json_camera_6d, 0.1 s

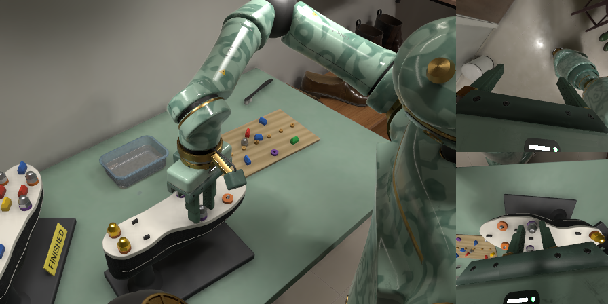R -46 98 803, -2 76 65, -59 51 -62, 30. L 32 452 224, -2 75 66, 23 -63 74, 110. Base. Camera 787, 2 -75 -66
{"right": {"position": [-0.046, 0.098, 0.803], "rotation": [0.804, 0.400, -0.440, -0.595, 0.514, -0.618], "gripper": 0.030}, "left": {"position": [0.032, 0.452, 0.224], "rotation": [-0.972, -0.168, 0.164, 0.234, -0.634, 0.737], "gripper": 0.110}, "base": [0.000, 0.000, 0.000]}

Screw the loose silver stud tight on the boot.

{"right": {"position": [-0.047, 0.098, 0.802], "rotation": [0.932, 0.249, -0.263, -0.362, 0.602, -0.711], "gripper": 0.000}, "left": {"position": [0.032, 0.452, 0.224], "rotation": [-0.972, -0.169, 0.164, 0.234, -0.634, 0.737], "gripper": 0.110}, "base": [0.000, 0.000, 0.000]}
